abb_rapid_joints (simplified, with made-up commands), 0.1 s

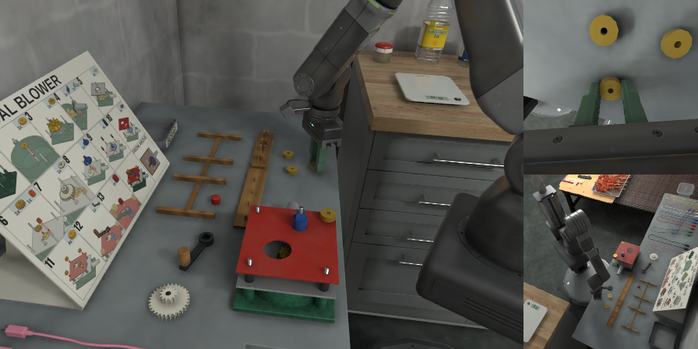R joints 2 45 103 0 32 -56, 475 -82 17, 0 0 -100, 80 -60 0, 24. Torso joints 473. Base. Camera 145 662 514, 46 -70 -55, -82 -57 3
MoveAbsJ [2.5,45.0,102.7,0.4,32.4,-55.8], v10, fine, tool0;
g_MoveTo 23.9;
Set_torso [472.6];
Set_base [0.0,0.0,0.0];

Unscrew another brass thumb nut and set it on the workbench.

MoveAbsJ [2.5,45.1,102.6,0.3,32.5,-55.7], v10, fine, tool0;
g_MoveTo 34.9;
Set_base [-0.1,-0.1,0.0];
